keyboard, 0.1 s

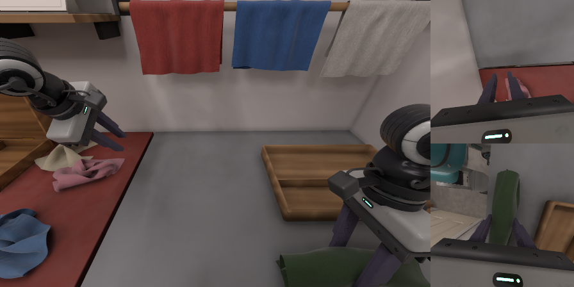R 244 364 115, 0 98 -20, -1 20 98, 57. L -271 283 387, 8 86 50, 0 50 -87, 30. Base. Camera 413, 0 60 80, 100 0 0

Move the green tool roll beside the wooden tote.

R> f2 w3 i1 x2
